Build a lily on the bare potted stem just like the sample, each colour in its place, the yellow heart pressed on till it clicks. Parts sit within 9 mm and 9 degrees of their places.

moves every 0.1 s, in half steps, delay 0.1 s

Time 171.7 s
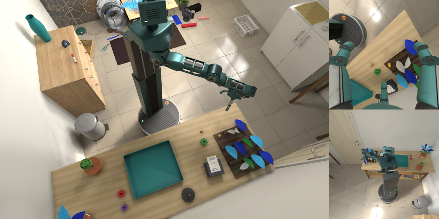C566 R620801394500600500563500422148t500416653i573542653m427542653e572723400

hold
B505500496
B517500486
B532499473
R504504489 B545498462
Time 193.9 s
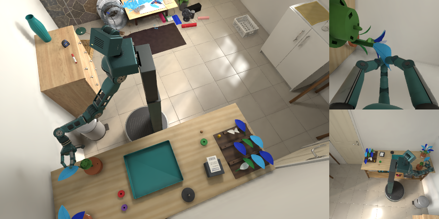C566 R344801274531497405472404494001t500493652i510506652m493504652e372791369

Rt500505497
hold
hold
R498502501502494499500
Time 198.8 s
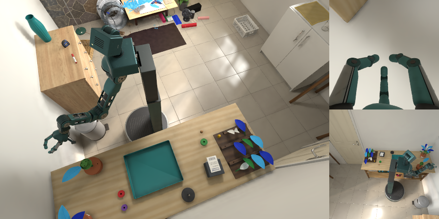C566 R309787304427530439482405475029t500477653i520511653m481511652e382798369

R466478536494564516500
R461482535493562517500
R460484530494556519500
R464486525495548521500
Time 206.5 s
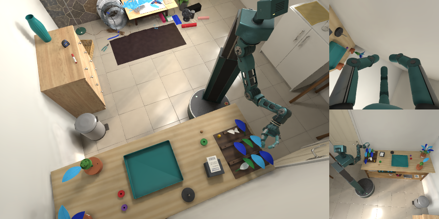C566 R665777303450496414507400501029t500477653i520511653m481511652e667793404

B511501570
B511501565
B509501559
B508501552
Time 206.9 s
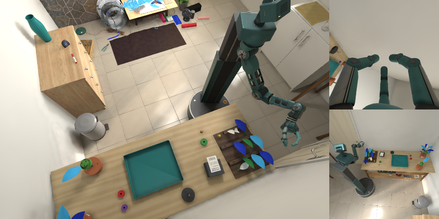C566 R699777307468496405507400502029t500477653i520511653m481511652e680793406

B507501545
R497498500 B506500538
B505500530
B503500521
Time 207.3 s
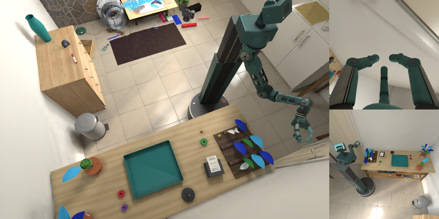C566 R718777312479496402507400503029t500477653i520511653m481511652e688793408

R497500500 B502500513
R497500500500502500500
hold
hold
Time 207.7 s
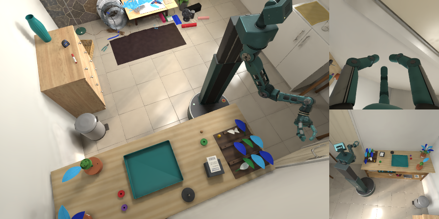C566 R721777313481496402507400503029t500477653i520511653m481511652e689793409

hold
hold
R500508500e500508500
R500520500e500520500
R500534500e500534500
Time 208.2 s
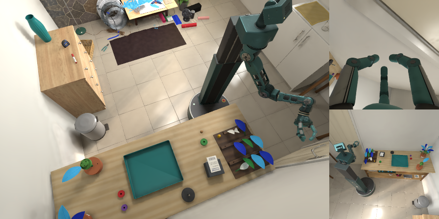C566 R721779313481496402507400503029t500477653i520511653m481511652e689795409

R500544500e498542501
R500554500e497546503
R500548500e498544501
R500542500e500542500
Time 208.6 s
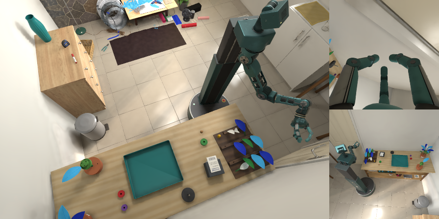C566 R721789313481496402507400503029t500477653i520511653m481511652e689804409

R500538500e500540500
R500540500e500540500
R500540500e500540500
R500538500e502540499
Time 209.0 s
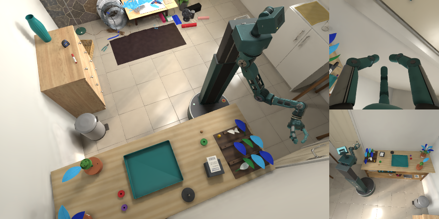C566 R721798313481496402507400503029t500477653i520511653m481511652e689813409

R500540500e500542500
R500540500e500542500
R499540498e500542500
R499540498e500542500
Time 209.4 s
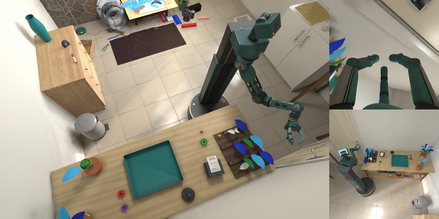C566 R721806313481496402507400503029t500477653i520511653m481511652e689822409

R500540500e500542500
R500534500e502540499
R500520500e503528497
hold
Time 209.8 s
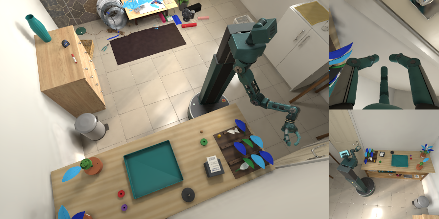C566 R721814313481496402507400503029t500477653i520511653m481511652e689830409

hold
hold
hold
hold
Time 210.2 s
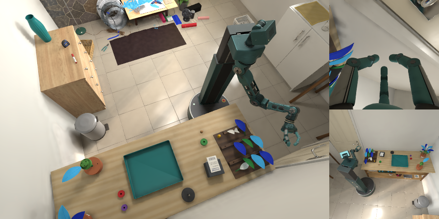C566 R721814313481496402507400503029t500477653i520511653m481511652e689830409

R490522504505510506500
R480544507511520512500
R477562510516524515500
R477574510519526515500
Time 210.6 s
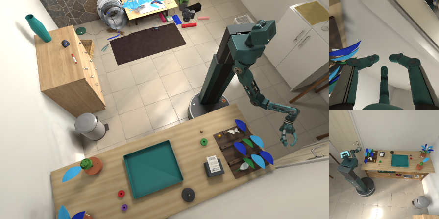C566 R717823315470501405514401495029t500477653i520511653m481511652e691829409

R478580511519526515500
R478582511519524515500
R474576510518520514500
R470566505516518512500
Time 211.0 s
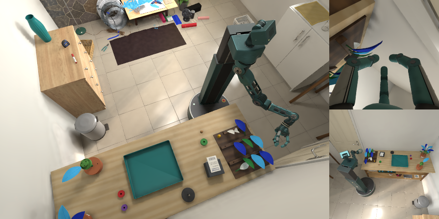C566 R712840317453508412523405479029t500477653i520511653m481511652e693825407

R469550492511514509500
R467532478507508505500
R471518470
R478506472
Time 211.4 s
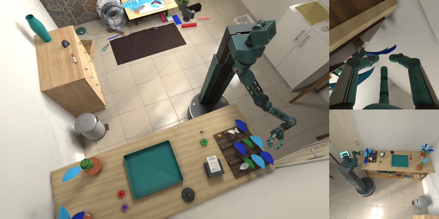C566 R705848313446510416526408472029t500477653i520511653m481511652e693822402

R488502484500500500500
hold
R500500500
hold
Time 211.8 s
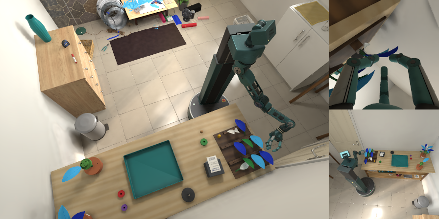C566 R704848311446510416526408472029t500477653i520511653m481511652e692821401

R497500497t500503500i497498500m502499500
R491500484502500499500t500503499i496498499m503498499
R484500469t500507497i492495496m508496497
R480500465t500501499i498499499m501500499
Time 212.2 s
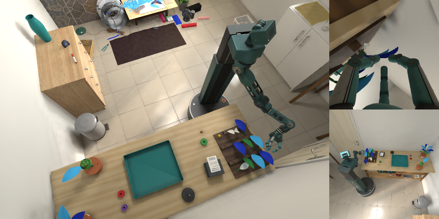C566 R702848308446511416525408472021t500481652i516509652m484509652e692819399

R481504469t500503499i496498498m503498498
R483504475t500498502i503502502m498501502
R487502479t500500501i499500500m501499500
R491500484t500503499i495497498m505497498
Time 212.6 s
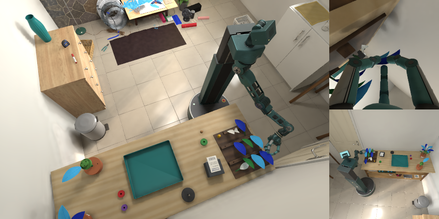C566 R698849302446511416525408472019t500482652i515509651m485509652e691815394

R495500491t500499500i502501501m499501501
R497502497503500500500
hold
R500500500500500500500
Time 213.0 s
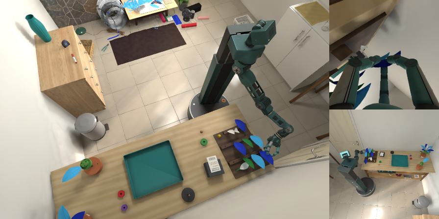C566 R697849301446512417525408470021t500481652i516509652m484509652e691814393

hold
Rt500502500i498499500m502499500
Rt500504500i496498500m504498500
hold
Rt500504500i496498500m504497500
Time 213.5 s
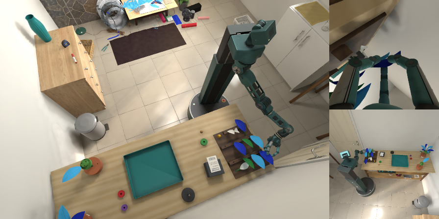C566 R697849301446512416525408471017t500483652i515508652m486508652e691814393

Rt500504500i496498500m504497500
Rt500504500i496498500m504497500
Rt500504500i496497500m501500500
Rt500504500i495497499
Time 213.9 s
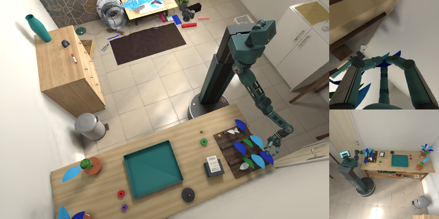C566 R697849301446512416525408471009t500488652i511506653m489506653e691814393

Rt500504500i495497499
Rt500504500i494497499
Rt500504500
Rt500501499i497498498m505497498
Rt500504497i493496495m509495495
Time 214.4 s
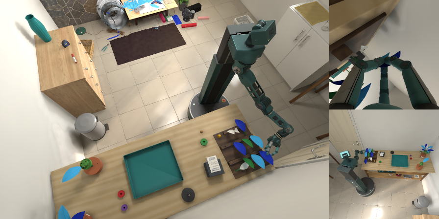C566 R697849301446512416525408471004t500492653i508504653m488507653e691814393

Rt500507496i489494493m513493493
R500498500t500507496i489493493
R500492500t500507496m512493493
R502484499
